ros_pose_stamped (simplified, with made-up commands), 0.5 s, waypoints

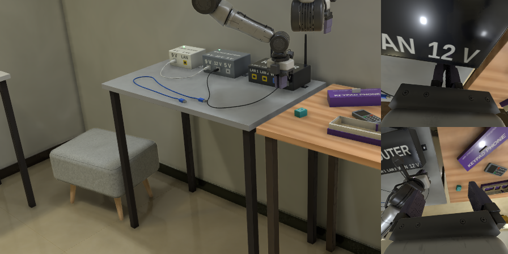R 275 -116 268, 0 0 -100, 0 -100 0, 94. L 235 10 38, 0 0 -100, -1 -100 0, 10. Base. Camera -1382 -1096 741, 64 65 -40, 68 -73 -8
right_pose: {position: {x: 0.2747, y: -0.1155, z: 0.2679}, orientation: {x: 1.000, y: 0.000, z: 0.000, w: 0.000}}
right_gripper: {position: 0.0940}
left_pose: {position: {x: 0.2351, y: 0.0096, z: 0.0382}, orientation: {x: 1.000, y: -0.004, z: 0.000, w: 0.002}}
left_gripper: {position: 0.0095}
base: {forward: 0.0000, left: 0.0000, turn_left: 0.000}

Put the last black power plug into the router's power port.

right_pose: {position: {x: 0.2746, y: -0.1155, z: 0.2679}, orientation: {x: 1.000, y: 0.000, z: 0.000, w: 0.000}}
left_pose: {position: {x: 0.2482, y: 0.0129, z: 0.0378}, orientation: {x: 1.000, y: -0.003, z: 0.000, w: 0.002}}
left_gripper: {position: 0.0000}
base: {forward: 0.0000, left: 0.0000, turn_left: -0.001}
